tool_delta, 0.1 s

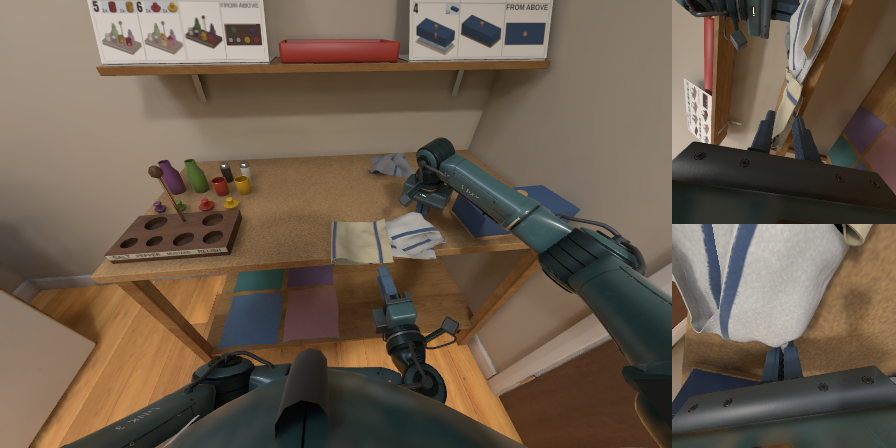R 249 412 508, 16 96 21, -77 -1 64, 3. L 105 418 297, -12 0 99, 7 100 1, 25. Base. Head -6 41. Camera 476, 0 66 75, 100 0 0

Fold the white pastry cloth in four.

R509509498500500500499 L500500500 B500490500 E501500
